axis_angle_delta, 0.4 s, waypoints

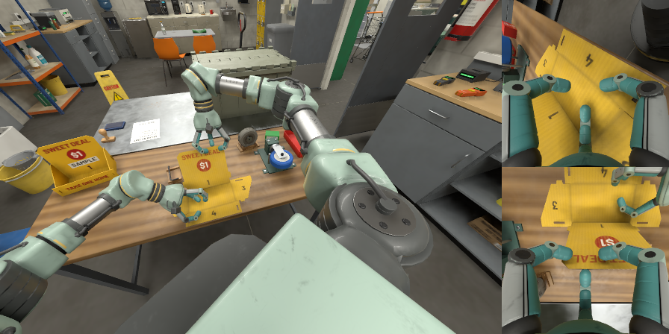R 522 -293 985, -19 10 -98, 83 54 -11, 38, tips 0 -29 132, 25 15 132, -19 11 129. L 438 -155 849, -41 -61 -68, -55 76 -35, 47, tips 0 31 134, 27 -16 132, -27 -16 133. Base. Head -45 47. Camera 81 -57 1405, 48 -48 -73, -70 -71 0

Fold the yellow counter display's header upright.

right position: -5.9 3.1 1.5; rotation: 0.39 0.92 0.07 2.4; gripper: 4.2; thumb: 0.0 0.0 0.0; index: 0.0 0.0 0.0; middle: -0.6 0.4 0.5
left position: 0.0 -0.1 -1.1; rotation: -0.94 -0.29 0.20 1.5; gripper: 4.7; thumb: 0.0 -0.1 0.1; index: 0.0 0.0 0.0; middle: -0.4 0.4 0.1
base: 0.0 0.0 0.0
